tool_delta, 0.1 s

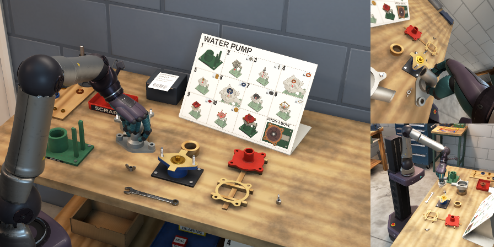R -129 1038 1489, -1 100 0, 93 1 -37, 23, tips 15 28 124, 24 65 125, 6 66 125, -10 42 56, -22 42 51. Base. Camera 1187, 1 56 83, 100 -2 0

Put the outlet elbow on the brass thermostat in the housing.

R529564499499501500485t502520494i498490497m500490496r499500500l501499500 B500500500
